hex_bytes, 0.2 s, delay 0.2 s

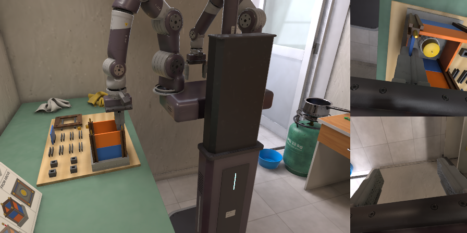R 114 349 1320, 0 100 0, -94 0 -34, 94. L -205 414 824, 0 100 0, -94 0 -35, 4. Base. Camera 563, 0 41 91, 100 -1 0

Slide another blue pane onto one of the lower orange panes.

80080080080080080000080480B8017F8806801D26800800800
